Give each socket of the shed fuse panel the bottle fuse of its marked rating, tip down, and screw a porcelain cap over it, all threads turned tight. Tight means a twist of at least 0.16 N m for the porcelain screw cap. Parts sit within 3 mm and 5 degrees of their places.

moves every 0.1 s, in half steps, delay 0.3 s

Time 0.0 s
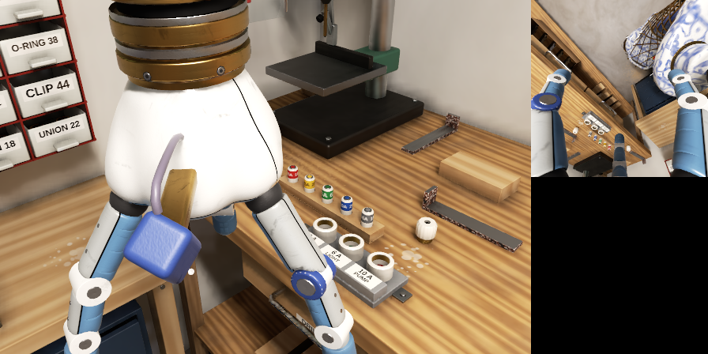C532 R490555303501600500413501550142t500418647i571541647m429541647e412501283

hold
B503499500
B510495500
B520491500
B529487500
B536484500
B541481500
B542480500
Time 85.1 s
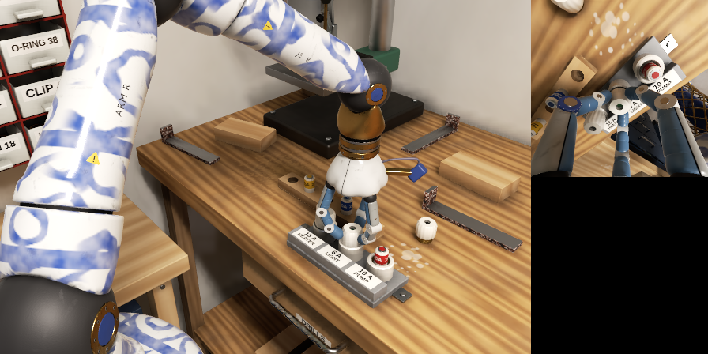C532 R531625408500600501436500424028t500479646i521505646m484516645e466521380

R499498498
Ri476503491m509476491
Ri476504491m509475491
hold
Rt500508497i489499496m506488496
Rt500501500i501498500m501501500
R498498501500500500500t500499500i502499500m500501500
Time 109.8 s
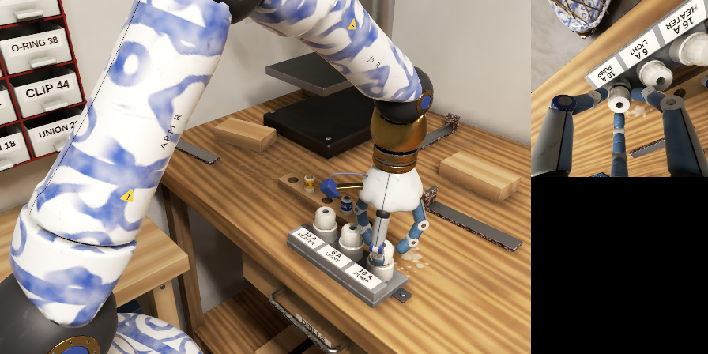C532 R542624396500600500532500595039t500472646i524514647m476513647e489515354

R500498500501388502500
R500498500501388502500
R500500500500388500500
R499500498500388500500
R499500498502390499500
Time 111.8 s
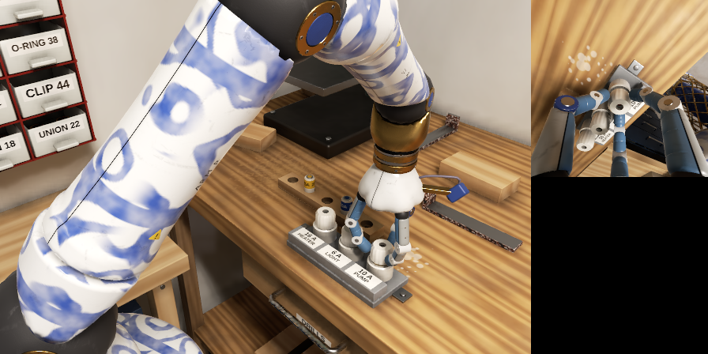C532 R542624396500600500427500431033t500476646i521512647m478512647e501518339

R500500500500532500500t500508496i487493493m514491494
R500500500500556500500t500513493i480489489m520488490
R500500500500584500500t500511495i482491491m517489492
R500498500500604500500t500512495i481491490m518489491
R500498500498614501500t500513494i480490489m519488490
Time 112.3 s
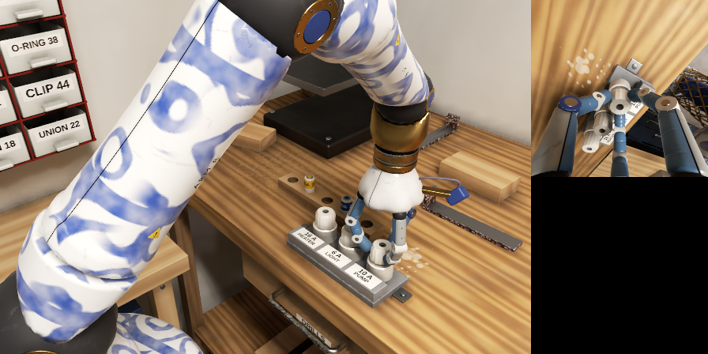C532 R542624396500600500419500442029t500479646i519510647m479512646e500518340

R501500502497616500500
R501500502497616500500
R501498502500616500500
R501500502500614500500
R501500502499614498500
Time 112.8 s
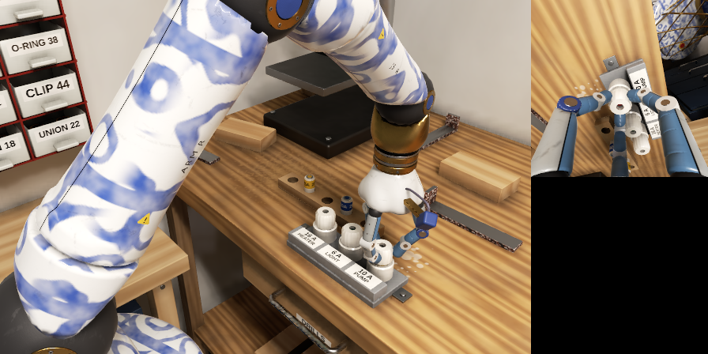C532 R541624395500600500405500533027t500479646i519510646m481512646e496516346

R503500500497616500500i479492489m517488491
R503500500498616501500
R503500500500616500500
R503500500499616498500
R503500500499614498500
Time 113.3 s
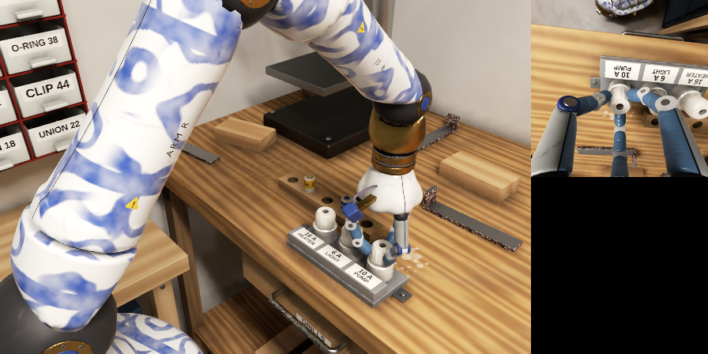C532 R541624396500600500486500599027t500479646i520509646m481512646e491515352

R503500500500614500500
R504500499500616500500
R504500499498616501500
R502500499497616500500
R502500499499616498500
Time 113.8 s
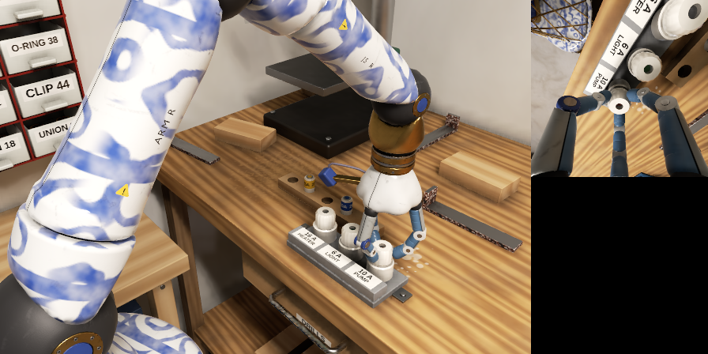C532 R541624396500600500581500558027t500478646i519509646m481511646e486515358

R502500499500616500500
R502500499500616500500
R502500499499614498500
R500500497499616498500
R500500497500616500500
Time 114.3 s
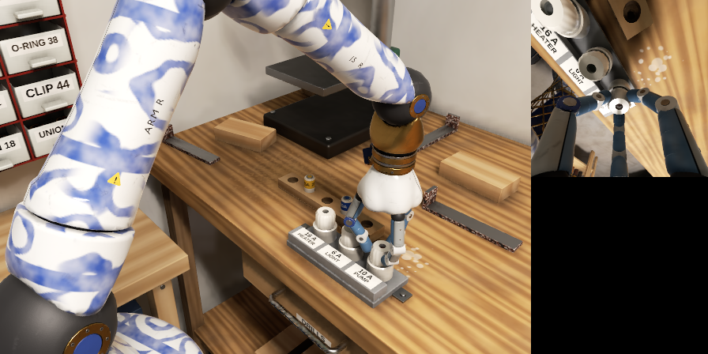C532 R541624396500600500588500453027t500478646i519509646m480511646e482516364

R502500499500614500500
R500500500499614498500
R500500500499614498500
R500498500500602500500t500512495i482495492m515490493
R502498499500586500500t500514494i479496491m515487492
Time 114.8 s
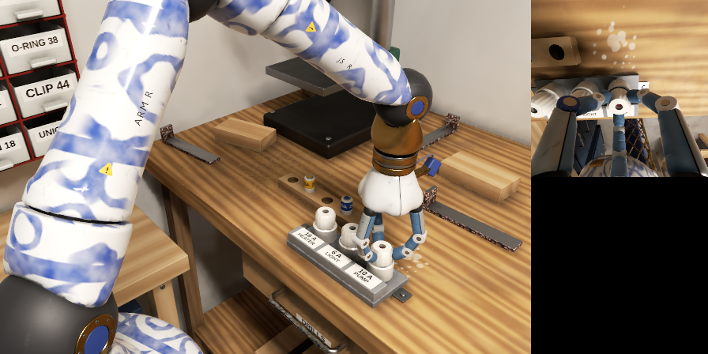C532 R541625396500600500499500400027t500478646i518510646m480510646e477519371

R500500500500568500500i477499490m514481491
R500500500500550500500i476501490m513479490
R499498498500528500500i475503490m512477490
hold
Ri474505490m512476490
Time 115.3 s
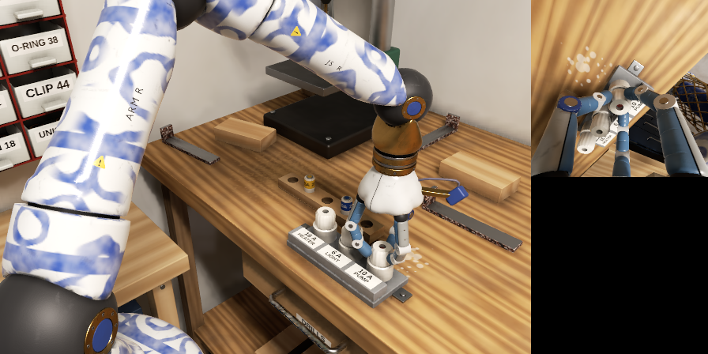C532 R541625396500600500423500437027t500480646i520504646m483517646e473522378

Rt501513494m511475490
Rt500510495i480501492m511483492
Rt500503499i494500498m504495498
Rt500499500i501500500m501502500
R500498500499500498500t500499500i501501500m500502500
R500498500t500499500i501502500m499501500
R500496500500498500500t500498500i501503500m498501500
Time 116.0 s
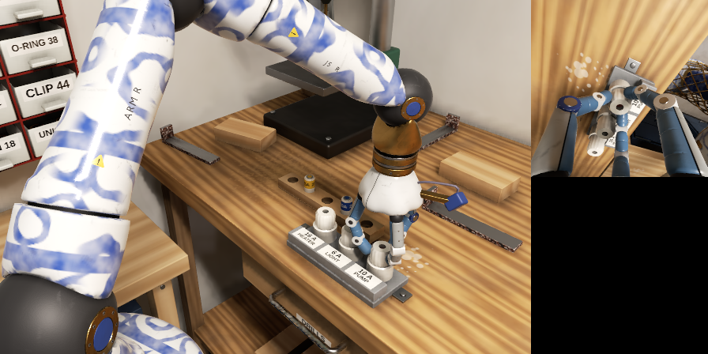C532 R541625396500600501416500446029t500479646i521503646m482516647e472522378

R500492500t500494500i504506500m495502500
R500484500t500490500i507510500m491501500
R499474498t500492500i505509500m492499499
R499454498m495498500
R496434498
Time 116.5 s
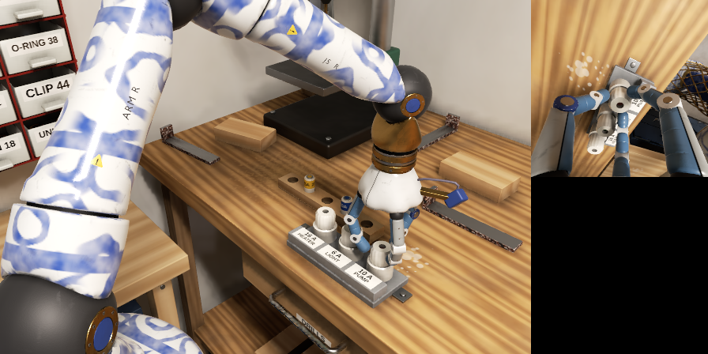C532 R541623396500600500417500445038t500474646i525508646m479519647e472522378

R484422490i500502500m499499500
R472416479
R464426472
R462442472
R471460477
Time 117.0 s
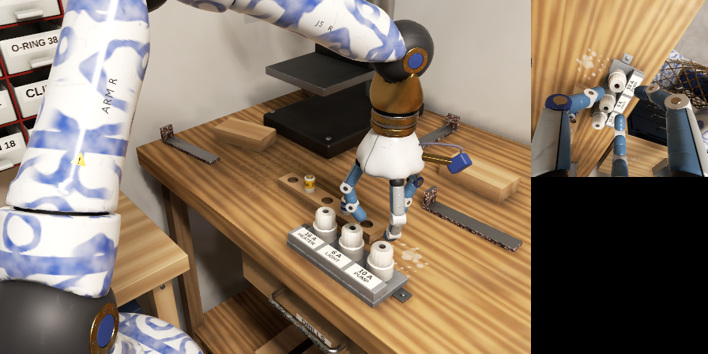C532 R539607394501600501417501445050t500467646i529516646m472517647e467516372

R480476485
R492488494
hold
R500500500
hold
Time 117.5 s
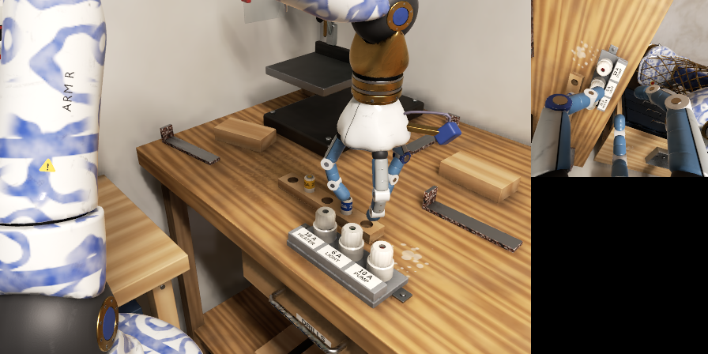C532 R531595388501600501417501445050t500467646i529516646m472516646e459507360

hold
hold
hold
hold
hold
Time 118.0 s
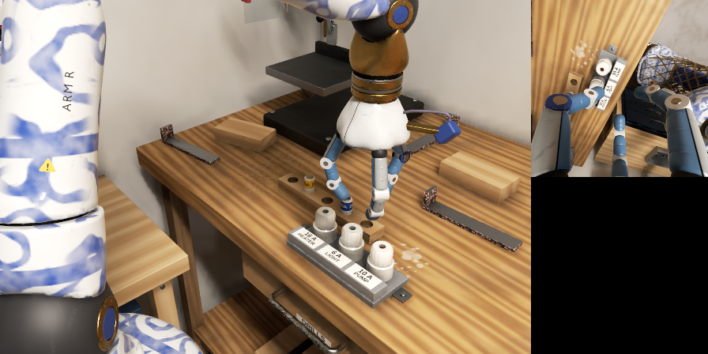C532 R531595388500600500417500445050t500467646i529516646m472516646e459507360

hold
hold
hold
hold
hold
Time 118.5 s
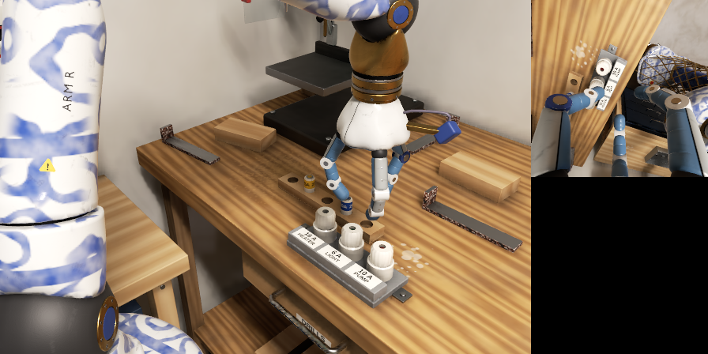C532 R531595388500600500417500445050t500467646i529516646m472516646e459507360

done
